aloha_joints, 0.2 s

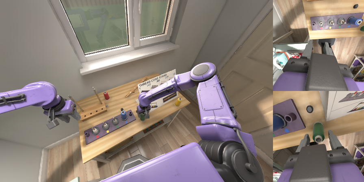R joints 106 33 38 107 -73 -53 75, 440 -186 88, -1 0 -100, 8 -100 0, 66. L joints 155 42 27 123 -35 -74 62, 421 227 330, 0 0 -100, -9 -100 0, 40. Torso joints 830. Base. Camera 125 -25 783, 62 -20 -76, -31 -95 0
[2.701, 0.733, 0.463, 2.140, -0.610, -1.289, 1.076, 0.42, 1.851, 0.584, 0.656, 1.866, -1.281, -0.923, 1.317, 0.70, 0.830, 0.000, 0.000, 0.000]

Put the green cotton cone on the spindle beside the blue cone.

[2.707, 0.733, 0.464, 2.140, -0.603, -1.296, 1.076, 0.42, 1.830, 0.579, 0.652, 1.856, -1.307, -0.904, 1.322, 0.70, 0.828, 0.000, 0.000, 0.000]
